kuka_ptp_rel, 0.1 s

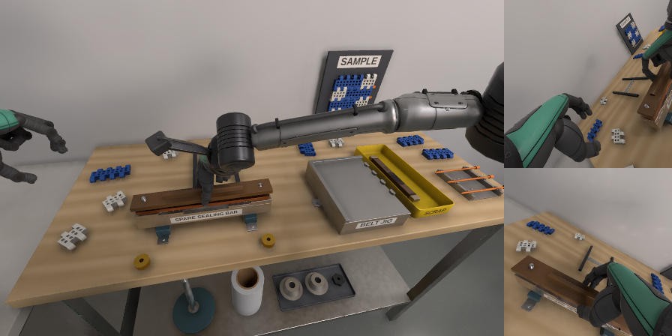R joints 111 33 -109 111 59 -60 95, 516 3 941, -1 22 -98, 100 -1 -1, 34, tips 15 22 124, 24 71 125, 6 71 125, -10 42 57, -20 38 54. L joints 131 85 -119 116 94 -36 1, 533 271 1047, 30 -18 -94, -81 47 -35, 50, tips 15 -14 124, 24 -79 125, 6 -80 126, -10 -40 66, -21 -39 59. Torso joints 238. Base. Head -12 31. Camera 147 -18 1301, 76 -17 -63, -20 -98 3

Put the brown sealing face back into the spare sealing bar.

R: PTP_REL {A1 -0.15, A2 -0.03, A3 -0.07, A4 0.12, A5 -0.28, A6 -0.01, A7 0.24}
R: GRIP(19.2)
